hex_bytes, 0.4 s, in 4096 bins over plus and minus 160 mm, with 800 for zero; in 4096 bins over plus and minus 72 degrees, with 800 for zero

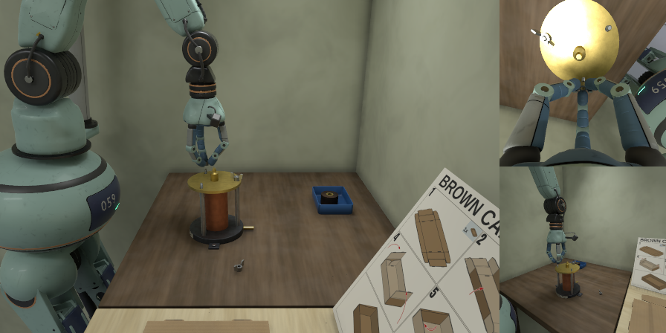R -105 309 877, 0 100 0, -99 0 14, 11, tips 0 -13 146, 11 6 145, -13 7 146. Camera 1274, 0 35 94, 100 0 0

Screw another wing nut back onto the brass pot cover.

8177FC8BC800800800FFF800800800800800800800800800
